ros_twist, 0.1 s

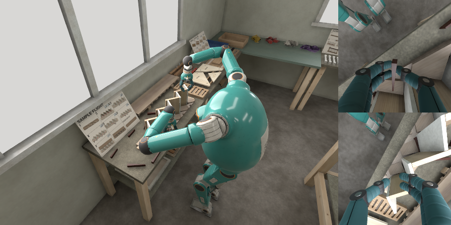R 409 -256 240, 0 1 -100, 83 56 1, 20, tips 0 -19 146, 12 18 146, -12 18 147. L 360 65 64, 5 -13 -99, 64 77 -7, 3, tips 0 9 144, 12 -11 146, -12 -10 146. Base. Camera -123 866 1064, 40 -65 -65, -86 -52 -1

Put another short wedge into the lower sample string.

right_twist: {linear: {x: 0.000, y: 0.000, z: 0.000}, angular: {x: 0.00, y: 0.00, z: 0.00}}
right_gripper: {position: 0.021}
right_thumb: {thumb_x: 0.000, thumb_y: 0.000, thumb_z: 0.000}
right_index: {index_x: 0.000, index_y: 0.000, index_z: 0.000}
right_middle: {middle_x: 0.000, middle_y: 0.000, middle_z: 0.000}
left_twist: {linear: {x: 0.052, y: 0.000, z: -0.005}, angular: {x: -0.03, y: -0.03, z: 0.22}}
left_gripper: {position: 0.000}
left_thumb: {thumb_x: 0.000, thumb_y: 0.000, thumb_z: 0.000}
left_index: {index_x: 0.000, index_y: 0.000, index_z: 0.000}
left_middle: {middle_x: 0.000, middle_y: 0.000, middle_z: 0.000}
cmd_vel: {linear: {x: 0.000, y: 0.000}, angular: {z: 0.00}}
